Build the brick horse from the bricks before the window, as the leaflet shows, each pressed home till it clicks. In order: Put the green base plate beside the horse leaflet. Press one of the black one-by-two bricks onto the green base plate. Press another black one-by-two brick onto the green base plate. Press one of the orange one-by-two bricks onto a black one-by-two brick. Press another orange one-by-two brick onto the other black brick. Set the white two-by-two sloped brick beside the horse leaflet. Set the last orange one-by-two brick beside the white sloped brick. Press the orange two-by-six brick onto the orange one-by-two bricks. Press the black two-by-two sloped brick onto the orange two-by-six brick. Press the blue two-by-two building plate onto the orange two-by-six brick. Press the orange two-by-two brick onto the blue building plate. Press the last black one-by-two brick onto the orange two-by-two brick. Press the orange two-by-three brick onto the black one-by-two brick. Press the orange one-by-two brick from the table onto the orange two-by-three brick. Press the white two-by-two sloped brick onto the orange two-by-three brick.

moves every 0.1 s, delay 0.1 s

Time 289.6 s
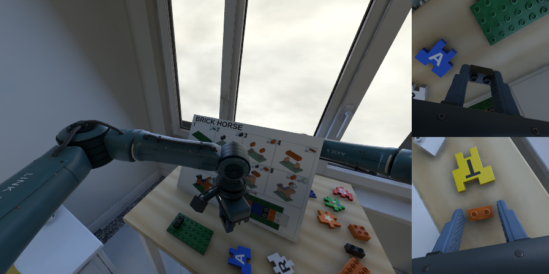C528 R565608372467587537574500567046e611542285 L512598305500600500482500598031e438538312

L477500494500537500500e479498497
L477500494500536500500
L477503495500533500500
L477508495500526500500
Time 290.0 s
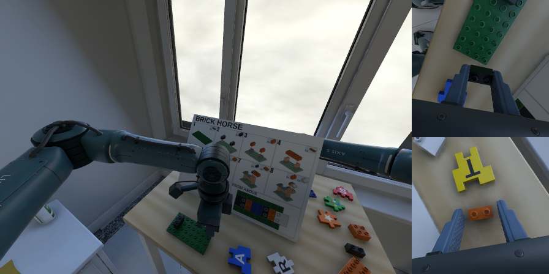C528 R565608372467587537574500567046e611542285 L501598302501600500538500593031e428538310

L482513496500516501500
L491516498500508501500
L498515499
L500510500
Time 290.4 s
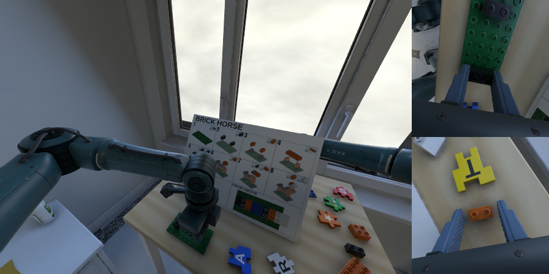C528 R565608372467587537574500567046e611542285 L498604301500600500548500588031e424541310

L500504500
L500502500
hold
hold
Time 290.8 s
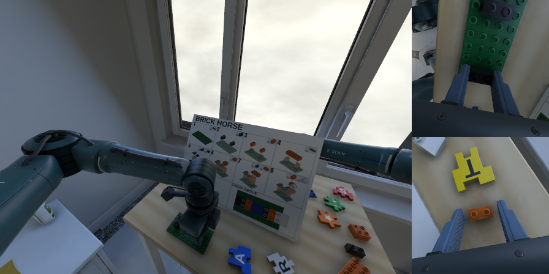C528 R565608372467587537574500567046e611542285 L498605301500600500548500588031e424542310

hold
L500500500500500499500
hold
L500502500
L501505500
L500509500
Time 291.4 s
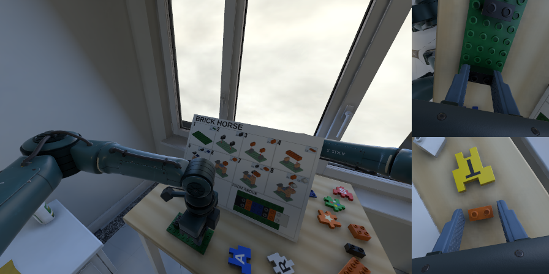C528 R565608372467587537574500567046e611542285 L498606301501600500548500588031e423543310

L500510500
L500508500
hold
L500504500
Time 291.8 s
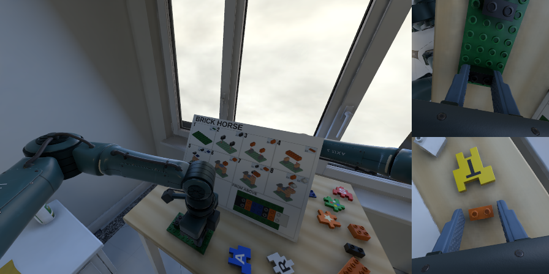C528 R565608372467587537574500567046e611543286 L498607302501600500548499588031e424543310

L500501500
L500500500
hold
hold
hold
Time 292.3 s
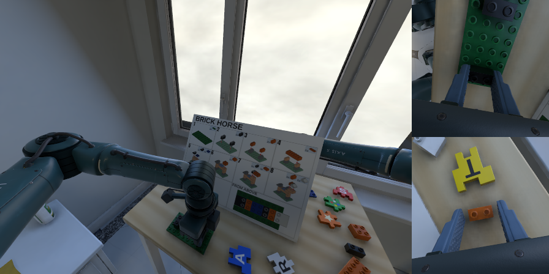C528 R565608372467587537574500567046e611542285 L498607301501600500548500588031e423543310

R500500500500500500460 L500500500500500500510
R500500500500500500460
R500500500500500500460
hold
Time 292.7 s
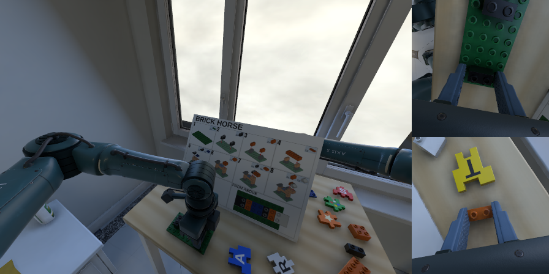C528 R565608372467587537574500567031e611542285 L498607301501600500548500588041e423543310

hold
hold
R501494500 L500494500
R501483501501499501500 L500482500
R502470504503495503500 L495474503500500500506
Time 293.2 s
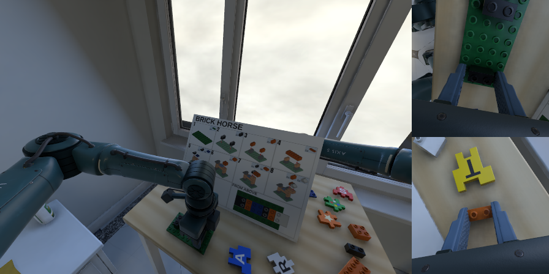C528 R565605372466586538574500567030e612541285 L498604301501600500548500588041e423541310

R504460507504489504500 L485473509e484483494
R508454511506482507500 L475475516e474485490
R511452514508475511500 L468475521e467486486
R512451513507472513500 L466477522
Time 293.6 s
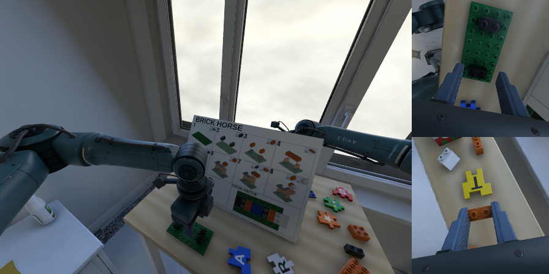C528 R568587376449579534556500583030e612541285 L489594307501600500548499588047e413536306

R508442509506474512500 L466476522
R501437500504483506500 L468480520
R493440489500497497500 L474484516
R487444479496510489500 L482488511
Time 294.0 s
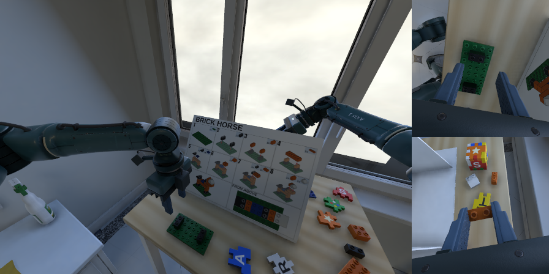C528 R570566377433571524533500594030e605535290 L477586315501600500548499588047e402534299

R481449472493519485500 L491494506500500501500
R478454468491523483500
R475459465489524484500e492453488
R471463461489521486500
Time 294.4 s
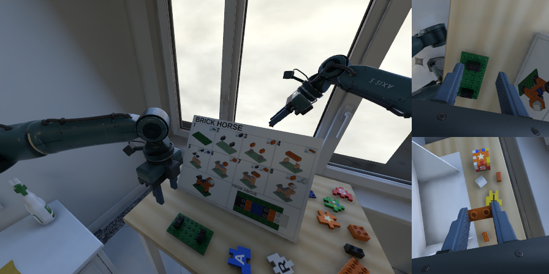C528 R561545366458586530557500582030e608517282 L473583317500600500548500588047e401533298

R466473457491515489500
R461487454493507494500
R459507455498495500500
R458523456502488504500
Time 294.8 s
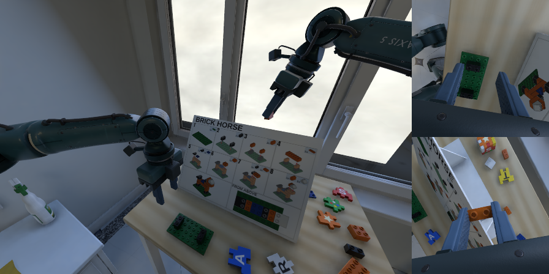C528 R546535348475593526570499571030e606508279 L473583317500600500548500588047e401533299

R460535459503487505500
R461539462502490505500e510510497
R462543463501492505500
R464543464501493504500
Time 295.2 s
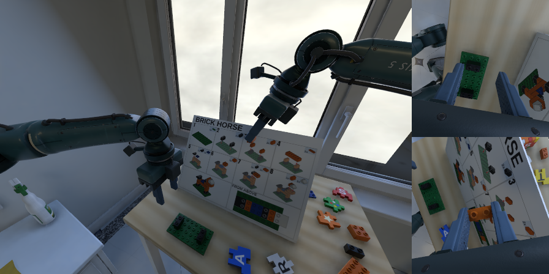C528 R527552329465590525557499582030e610512277 L473583317500600500548500588047e401533299

R465546465501494503500
R466546466501496503500
R467546467501497503500e486504515
R467546467501497503500e480503519
